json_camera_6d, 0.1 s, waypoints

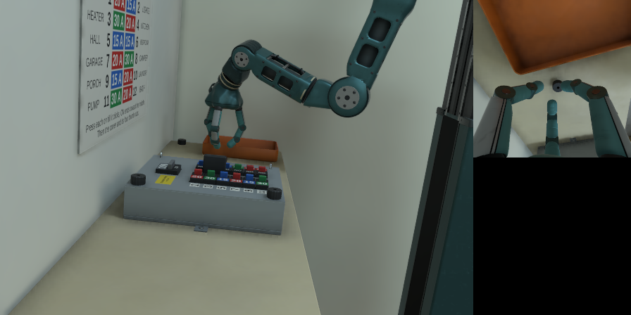R -43 -42 1249, -10 97 22, 67 23 -71, 33, tips 0 -25 152, 22 13 152, -21 12 152. Base. Camera 300, 10 -97 -23
{"arm": {"position": [-0.043, -0.042, 1.249], "rotation": [0.738, -0.080, 0.669, 0.667, 0.231, -0.708], "gripper": 0.033, "thumb": [0.000, -0.025, 0.152], "index": [0.022, 0.013, 0.152], "middle": [-0.021, 0.012, 0.152]}, "base": [0.000, 0.000, 0.000]}

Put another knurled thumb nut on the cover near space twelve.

{"arm": {"position": [-0.037, -0.033, 1.242], "rotation": [0.641, -0.112, 0.759, 0.761, 0.217, -0.611], "gripper": 0.034, "thumb": [0.000, -0.026, 0.152], "index": [0.023, 0.013, 0.152], "middle": [-0.021, 0.013, 0.152]}, "base": [0.000, 0.000, 0.000]}
